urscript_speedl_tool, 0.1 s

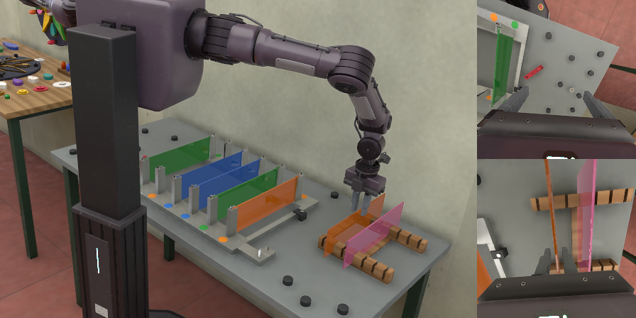R 404 785 1319, -1 100 -1, 72 0 -69, 22. L -371 624 1786, 0 100 0, -86 0 51, 110. Base. Camera 891, 2 44 90, 100 -6 0

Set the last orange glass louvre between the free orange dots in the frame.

speedl(in_tool([-0.002, -0.002, 0.057, 0.00, 0.00, 0.00]), a=5) # right
rq_move(205) # right
speedl(in_tool([0.000, 0.000, 0.000, 0.00, 0.00, 0.00]), a=5) # left
rq_move(0) # left
set_base([0.000, 0.000, 0.00])
